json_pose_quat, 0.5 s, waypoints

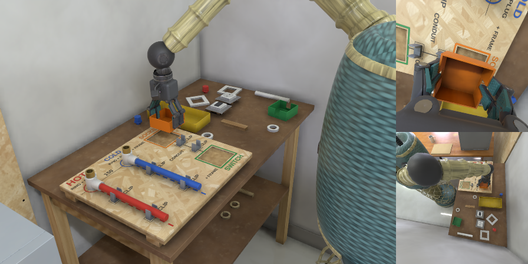R 757 -110 110, -1 0 -100, 100 -2 -1, 85. Base. Camera 10 809 739, 48 -72 -50, -84 -54 -3
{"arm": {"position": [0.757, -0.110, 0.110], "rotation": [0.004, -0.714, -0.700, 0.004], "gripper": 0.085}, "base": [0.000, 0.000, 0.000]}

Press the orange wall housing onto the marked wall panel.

{"arm": {"position": [0.771, -0.101, 0.070], "rotation": [0.000, -0.718, -0.696, 0.002], "gripper": 0.075}}
